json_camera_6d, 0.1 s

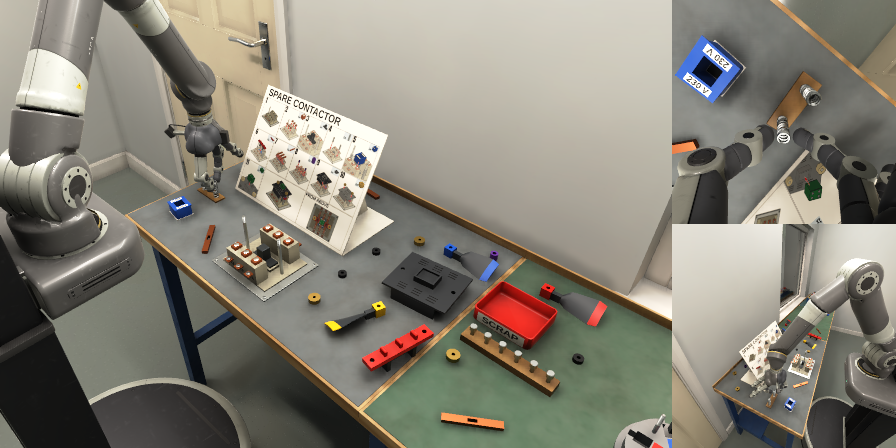R -330 -121 1445, 2 77 64, 22 -63 75, 20, tips 0 -23 176, 30 125 157, 0 20 179, -30 122 159. Base. Camera 831, -1 -80 -60
{"arm": {"position": [-0.330, -0.121, 1.445], "rotation": [-0.974, -0.124, 0.188, 0.224, -0.625, 0.748], "gripper": 0.020, "thumb": [0.000, -0.023, 0.176], "index": [0.030, 0.125, 0.157], "middle": [0.000, 0.020, 0.179], "ring": [-0.030, 0.122, 0.159]}, "base": [0.000, 0.000, 0.000]}

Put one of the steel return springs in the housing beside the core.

{"arm": {"position": [-0.330, -0.118, 1.447], "rotation": [-0.974, -0.123, 0.188, 0.223, -0.627, 0.746], "gripper": 0.010, "thumb": [0.000, -0.017, 0.176], "index": [0.030, 0.125, 0.157], "middle": [0.000, 0.014, 0.179], "ring": [-0.030, 0.125, 0.157]}, "base": [0.000, 0.000, 0.000]}
